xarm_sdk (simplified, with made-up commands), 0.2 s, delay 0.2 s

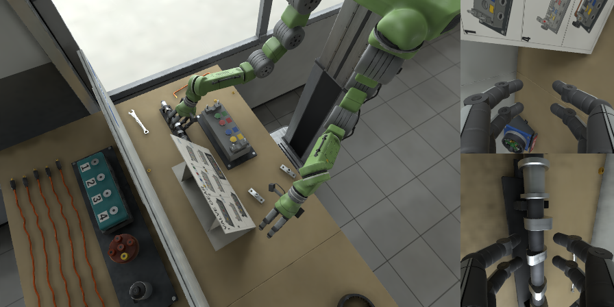R 658 -217 42, 53 0 -85, 85 0 53, 44, tips 18 -30 147, 18 30 147, -18 30 147, -18 -30 147. L 582 418 199, 64 19 -75, -73 -15 -66, 40, tips 18 28 147, 18 -28 147, -18 -27 147, -18 28 146. Base. Camera 820 500 1119, -25 -38 -89, -86 50 3
right.set_servo_cartesian([657.5, -217.4, 41.7, 148.2, 0.2, 89.8])
right.set_gripper_position(295)
right.move_thumb(18.4, -29.8, 147.0)
right.move_index(18.4, 30.0, 146.9)
right.move_middle(-18.4, 29.6, 146.7)
right.move_ring(-18.4, -29.7, 146.6)
left.set_servo_cartesian([581.8, 418.4, 199.2, -138.4, 2.4, -76.3])
left.set_gripper_position(266)
left.move_thumb(18.4, 27.9, 146.7)
left.move_index(18.4, -27.6, 147.0)
left.move_middle(-18.4, -27.4, 146.6)
left.move_ring(-18.4, 27.8, 146.4)
base.move(0.0, 0.0, 0.0)

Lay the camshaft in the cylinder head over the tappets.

right.set_servo_cartesian([657.9, -217.3, 38.5, 148.1, 0.2, 89.8])
right.set_gripper_position(283)
right.move_thumb(18.4, -26.9, 147.0)
right.move_index(18.4, 27.0, 146.9)
right.move_middle(-18.4, 26.7, 146.7)
right.move_ring(-18.4, -26.7, 146.6)
left.set_servo_cartesian([581.4, 418.4, 199.4, -138.3, 2.4, -76.3])
left.set_gripper_position(267)
left.move_thumb(18.4, 28.0, 146.7)
left.move_index(18.4, -27.7, 146.9)
left.move_middle(-18.4, -27.0, 146.5)
left.move_ring(-18.4, 27.9, 146.3)
base.move(-0.2, 0.0, 0.0)
